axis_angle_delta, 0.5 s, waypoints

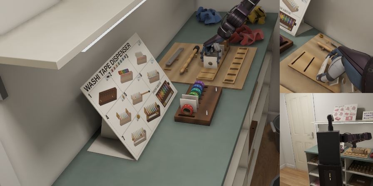R 491 -251 60, 8 24 -97, 95 -31 0, 37, tips 13 5 104, 13 72 105, 6 37 55, -8 34 50, -18 34 45. Base. Camera 530 1129 785, 18 -83 -53, -98 -12 -14

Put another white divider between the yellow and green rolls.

position: 1.3 4.0 2.3; rotation: 0.22 -0.90 0.37 1.4; gripper: 2.2; thumb: 0.1 1.4 -0.1; index: 0.1 -1.6 -0.1; middle: 0.0 0.0 -0.1; ring: 0.0 0.1 -0.2; little: 0.0 0.2 -0.2
